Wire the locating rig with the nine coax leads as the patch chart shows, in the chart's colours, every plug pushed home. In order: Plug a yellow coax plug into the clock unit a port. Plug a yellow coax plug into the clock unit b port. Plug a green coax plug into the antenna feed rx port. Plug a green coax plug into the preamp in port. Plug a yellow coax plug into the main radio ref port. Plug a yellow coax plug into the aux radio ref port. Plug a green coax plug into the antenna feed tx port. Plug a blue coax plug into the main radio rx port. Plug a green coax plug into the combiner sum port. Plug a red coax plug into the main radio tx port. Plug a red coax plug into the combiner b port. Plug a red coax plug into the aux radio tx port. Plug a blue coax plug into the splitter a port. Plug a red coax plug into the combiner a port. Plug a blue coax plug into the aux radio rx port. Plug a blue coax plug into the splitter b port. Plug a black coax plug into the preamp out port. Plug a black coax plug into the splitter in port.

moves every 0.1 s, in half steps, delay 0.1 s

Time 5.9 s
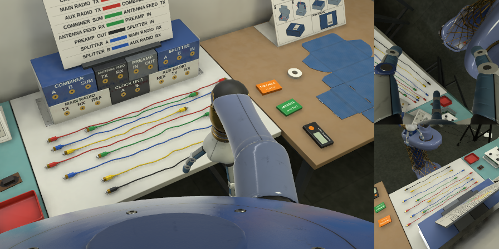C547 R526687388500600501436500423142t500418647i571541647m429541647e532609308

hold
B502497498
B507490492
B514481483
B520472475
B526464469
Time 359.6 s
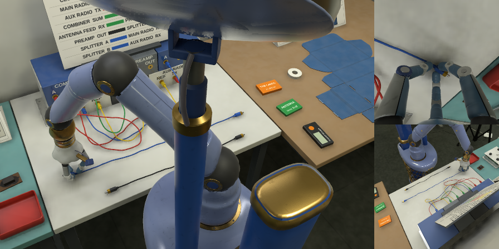C547 R415749430493600497412492454013t500483646i511505646m489505645e469627408

R497502499494500511500t500505498
R497502499494500511500
R499502498495500510500t500506498i493497497m506498498
R499500498495500510500t500506498i492497496m507497497
R500500500495500508500t500507497i491496495m508496496
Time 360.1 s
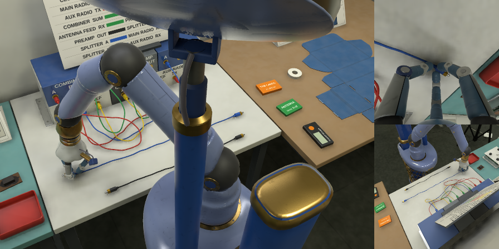C547 R415749430485599493413483455010t500484646i510504646m489505645e473625413

Rt500508497i490495495m510496495
Rt500506497i488495494m511495494
R500496500t500504498i487495493m512495493
R500494500t500505498m513495493
R500490500t500506497i486494491m514494492
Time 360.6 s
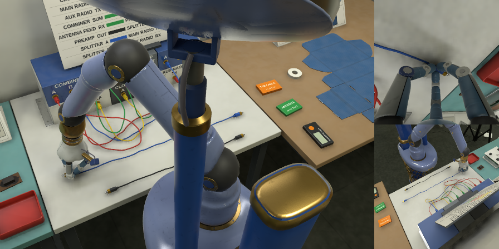C547 R415748430482598491413480455006t500489644i510503645m489504645e474625414

R500488500i485494491m515494492
R500490500
R500496500
hold
hold
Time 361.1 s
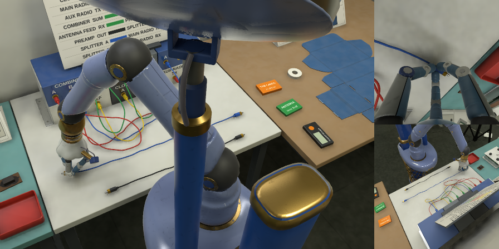C547 R415746430482598491413480455005t500489644i510503645m489503645e475624414

R498506501503500492500
R497510499510500481500
R495510498511500479500
R497508499511500483500
R500506500506500489500
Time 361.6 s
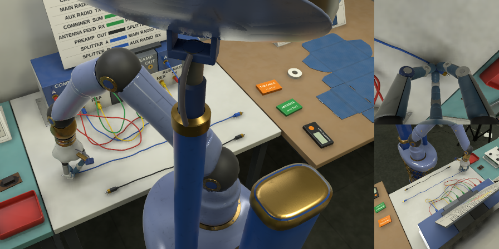C547 R414749430495600498411494454005t500489644i510503645m489503645e468628407

hold
hold
hold
Rt500505497i487495492m513496492
Rt500499500i495500497m505500497
Rt500492502i505506500m496505500
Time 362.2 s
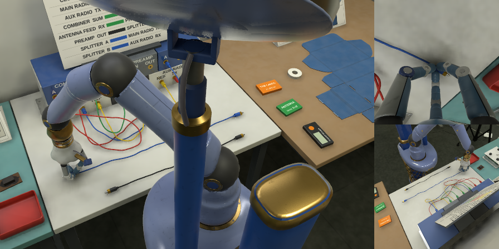C547 R414749430497600499411497454005t500489644i510503645m489503645e467628406

Rt500490503i508508502m493507502
Rt500491503i509508502m492507502
Rt500496501i505504501m495504501
Ri502501500m498501500
Rt500499500
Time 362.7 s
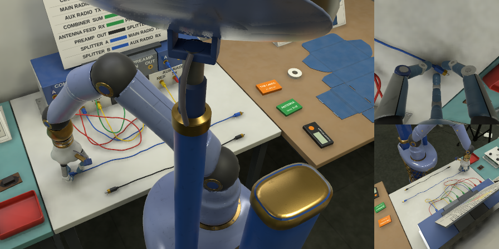C547 R414749430497600499411497454025t500480647i518511647m482510647e467628406

hold
hold
R500494500
R500488500
R500484500
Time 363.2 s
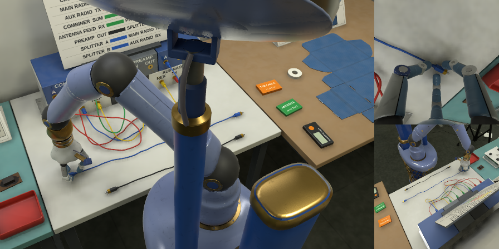C547 R414748430497600499411497454026t500479647i518510646m482510646e468628406

R500482500
R500484500
hold
hold
hold
hold
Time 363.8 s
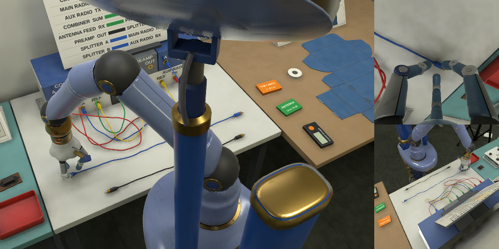C547 R414745430497600499411497454026t500479647i518510646m482510646e469626406

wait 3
R501510502
R503520501500502500500
R503520501
R501514502
R500510500
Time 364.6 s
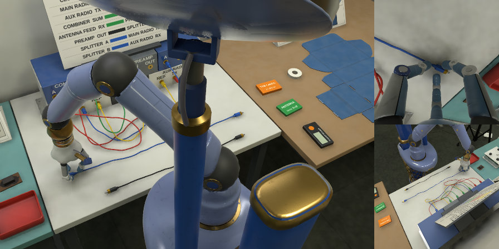C547 R415749430497600499411497455026t500479647i518510646m482510646e467628407

R500506500
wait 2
Rt500503500i497499500m503499500
Rt500504500i496498500m504498500
Rt500504500i496498500m504498500
R497504499t500499500i496497500m504498500
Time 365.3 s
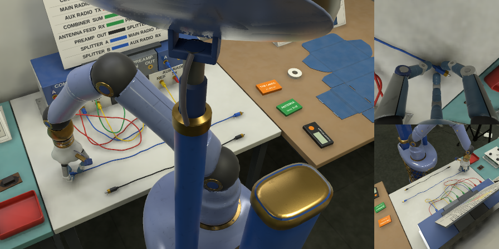C547 R415749430497600499411497455021t500481647i516509647m484509646e467628407

Rt500499500i496497500m504498500
Ri496497500m504498500
Rt500502499i498499499m501499499
Rt500506498i493497497m506497497
Rt500507498i492496496m507496496
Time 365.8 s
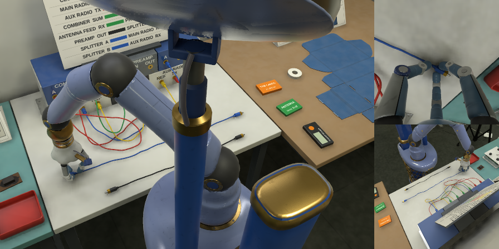C547 R415749430497600499411497455017t500480647i513507647m487507647e467629407

Rt500507498
hold
hold
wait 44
R499506498
R499506498497500503500
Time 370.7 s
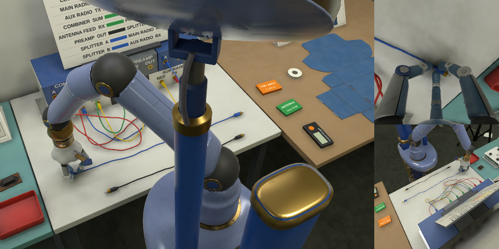C547 R415749430497600499411497455014t500481647i512506646m488505646e467629407

R499504498496500506500
R500504500495500508500
R499502498495500510500
R499502498495500510500
R499502498495500510500
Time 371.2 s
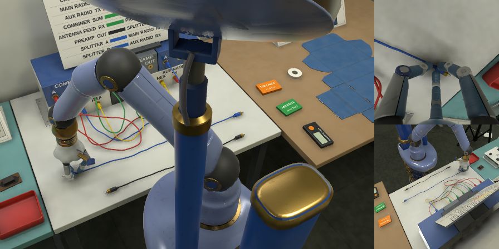C547 R415749431491600496411490455012t500482646i510505646m489505645e469627409

R499502498494500511500
R499502498494500511500t500506497i494498496m506498497
R497502499495500510500t500507497i492497496m508497496
R497502499495500508500t500507497i492497496m509497496
R499500498t500507497i491496495m510496495
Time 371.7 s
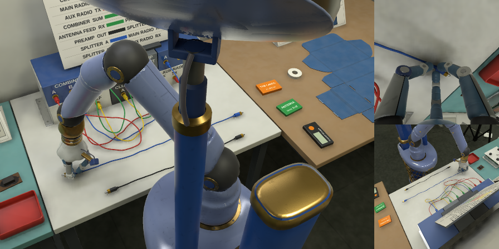C547 R415749430482598492412481456009t500485645i510504645m489505645e473625415

R500498500t500506498i489496495m511496495
R500496500t500504499i488496494m512496494
R500494500t500503499i487496493m512495493
R500490500t500504498i486495492m514495492
R500488500i485495491
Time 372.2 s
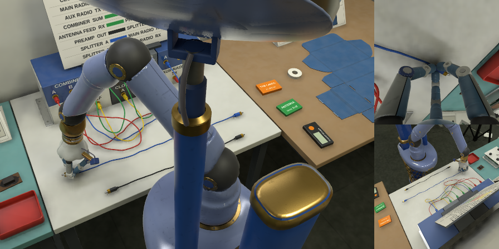C547 R415748430482598491413480456005t500490643i510502645m489503645e474625415

R500492500
hold
hold
R503480501500502500500m515495492
R509462507500506500500
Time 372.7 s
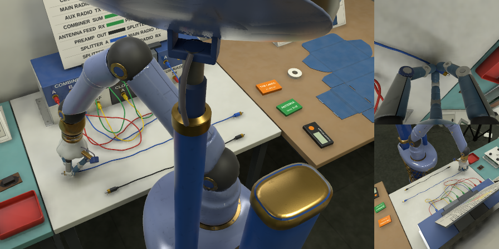C547 R415745431482598491412479456005t500490643i510502645m489503645e476623414

R528454523500514500500
R550458541500522500500e541470489
R563466553500524500500
R567476557499524498500
R571482562501526497500
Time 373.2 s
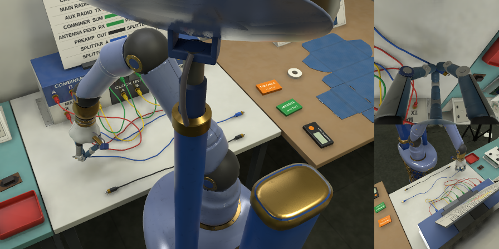C547 R426736440480598494407479471005t500490643i510502645m490503645e485617412

R571482562501526497500
R571482560499526498500
R571482562499526498500
R571482562501524497500
R570482563501524497500
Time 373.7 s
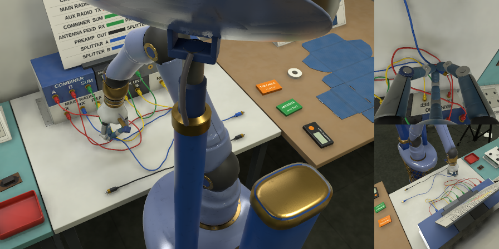C547 R445731457480598499402480495005t500490643i510502645m490503645e495613415

R568484564499526498500
R568484564499526498500
R568482564501524497500
R568482564501524497500
R568482566501526497500
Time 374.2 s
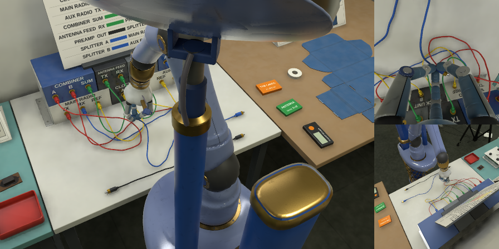C547 R466726477482598504404481520005t500490643i510502645m490503645e503611419

R567482566499526498500e503506518
R565484567499526498500
R563484568501526497500
R565482569501526497500
R564482570499524498500
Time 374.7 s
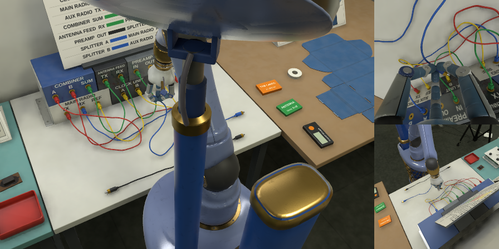C547 R484721496484599507411483543005t500490643i510502645m490503645e504614425

R562484570499524498500
R560484571502526499500
R558488572502526499500
R556496573501524497500
R548520569501526497500
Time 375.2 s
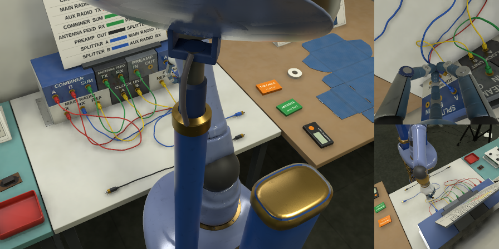C547 R500718515488599510423484562005t500490643i510502645m490503645e505620437

R540546564500526500500
R533564558500524500500
R526572556502524499500e488558558
R518570553502524499500
R511566550502522499500
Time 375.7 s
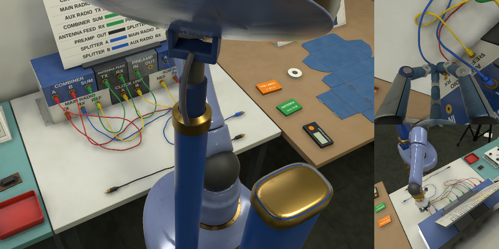C547 R508732530490599511438485577005t500490643i510502645m490503645e504631451

R505554541502518499500
R500540532502514499500
R494530524502512499500
R496522517502508499500
R497510508
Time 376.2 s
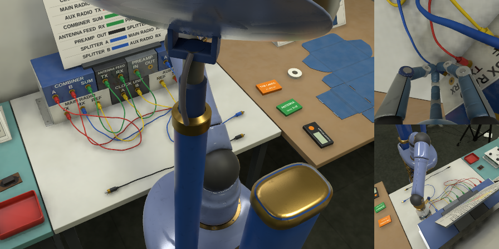C547 R508744540493599512450486586005t500490643i510502645m490503645e502646461

hold
hold
R500500500
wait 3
R507500512500502500500
R514500525499504498500
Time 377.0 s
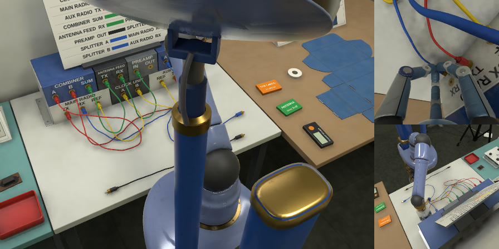C547 R508745540493599513450485586005t500490643i510502645m490503645e502646461

R511500524499504498500
R502500516500502500500
R495500510
R495498510
R496496506503500501500
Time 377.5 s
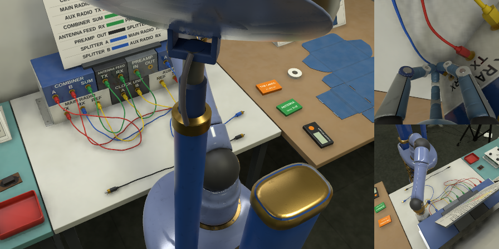C547 R509745545493599512452486587005t500490643i510502645m490503645e504650464

R498494505
R498492505503500503500
R498492505505500502500t500505497
hold
hold
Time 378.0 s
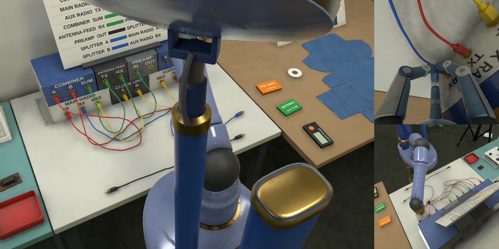C547 R509744546492599514453484587006t500489644i511501645m490501645e504650464

hold
R498494505505500502500t500505498i486497493m513497493
R495490508508498505500i487498493
R495488510510498505500t500504498m512498493
R494490511510498505500t500506497i486499493m513498493
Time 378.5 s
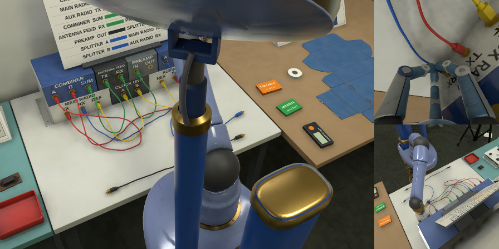C547 R509743547490598518452480586008t500486645i511499645m489500645e505648463

R494488511511498506500i486499494
R495488510511498506500m511500495
R495492508513498506500i489501495
R495490508514500508500t500512495
R497488508514500508500m505500498
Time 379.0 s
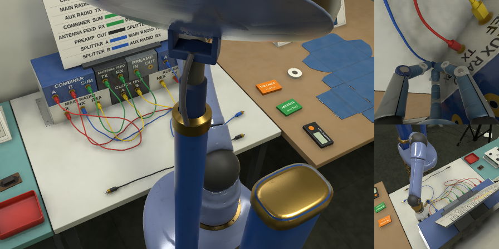C547 R508741548485595527453469583006t500479648i507499643m495500642e507643461

R496488506512500508500i491500496
R494490507512500508500
R493490509514500508500
R494490511513500506500i492500496
R490492513510500505500
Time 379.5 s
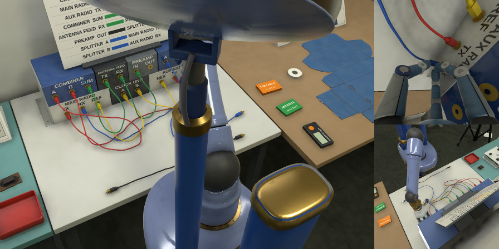C547 R508739548480592535455460580007t500477648i507499643m495500642e511639459

R491494514508500505500
R489496517508500505500m505499497
R491498514508500503500t500512496i496502499m501501500
R489500515508500503500t500512496i498503500m500502501
R491500514
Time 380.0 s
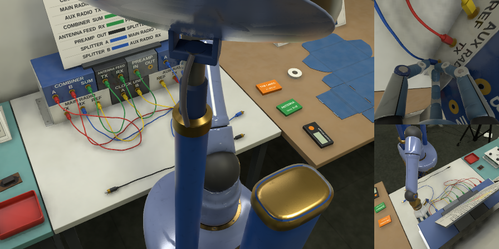C547 R507737549478589539456455578009t500475649i507500644m494501643e513637458

Rm501501500
hold
hold
hold
Ri498500499
Rm502500499
hold
hold
Ri497500499m502500499
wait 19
R499496503
R505488492t500514495i500502500m500501500
R512478480503506501500t500509496i505505501m495504501
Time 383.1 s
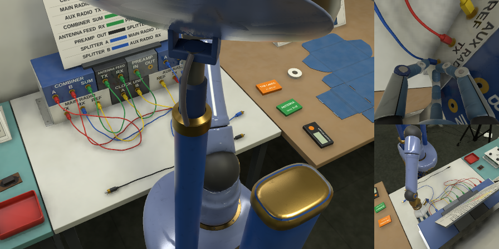C547 R508737549477589540456454577009t500477649i507502644m493503644e514637458

R518474469497512499500t500497500i510507502m490507503
R525472465495520498500i510506502m490506502
R530478461492528497500t500496501e471476469
R533484459490534497500
R535490458488536496500
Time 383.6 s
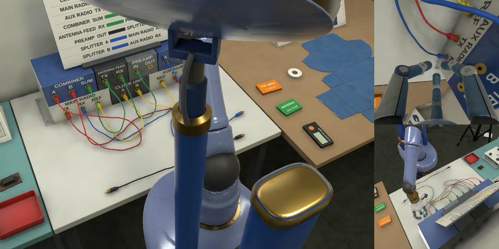C547 R514730540485590540470457585023t500480647i517510646m483510646e511629450

R538494460488536496500
R538494460489534498500
R538496460489534498500
R540498461489536498500
R541500463489536498500
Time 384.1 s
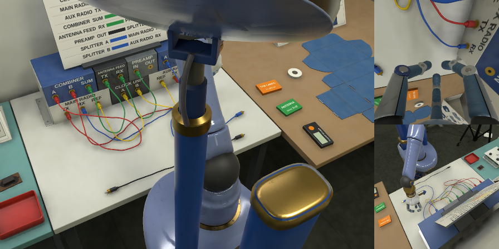C547 R525729529499594533499467594025t500480647i518510647m482510646e505626445

R541502463487536501500
R543504462487536501500
R541502463490534502500
R541502463490534502500
R543504462488534502500
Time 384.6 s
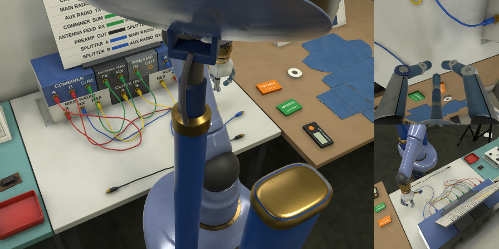C547 R538730518507597521534477591025t500480647i518510647m482510646e502626443

R541508463489536504500e494510511
R542508464491536505500
R542508464491534505500
R544510464490534506500
R542514464490534506500
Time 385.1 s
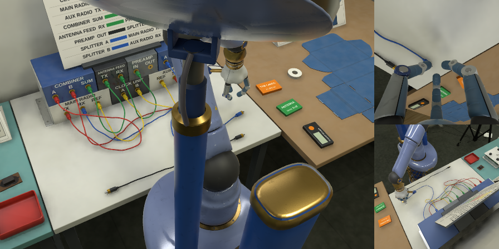C547 R548732509507599511560487579025t500480647i518510647m482510646e503627446

R541516467491534505500
R536518471494530507500
R527520476496526506500
R518516485497518503500
R508510493496510501500
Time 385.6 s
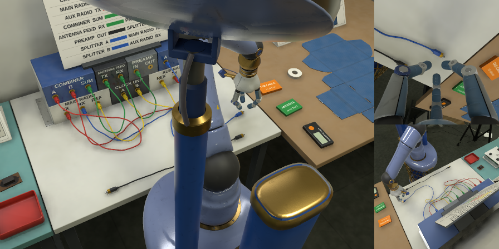C547 R558737501504600503580495560025t500480647i518510647m482510646e507630450

R503506497
R502502499500502500500
hold
hold
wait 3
R487518505500498500500
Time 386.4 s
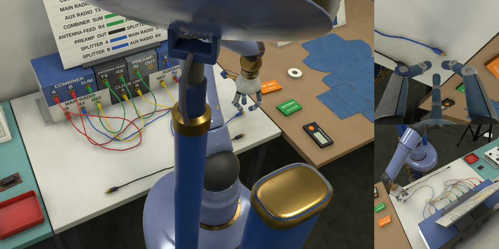C547 R558738500503600502582496557025t500480647i518510647m482510646e508631452

R474538510500496500500
R474544510500494500500
R479538506
R488530502e494518513
R496522501e495514510
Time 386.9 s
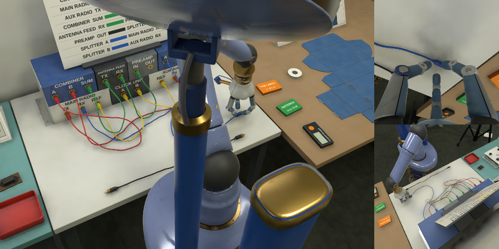C547 R553746502503600502580496560025t500480647i518510647m482510646e506635455

R500516500
R500508500
R500504500
hold
hold
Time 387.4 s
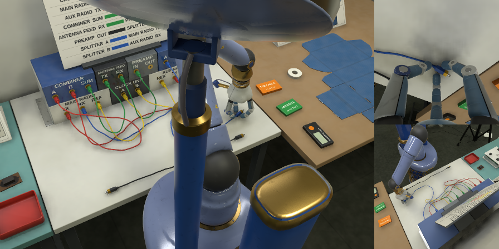C547 R552750502503600502580497560024t500480646i518510647m482510646e506637456

hold
Rt500504500i496498500m504498500
hold
Rt500502500i496498500
Rt500499500i495498500m504498500
Ri495497500m504498500
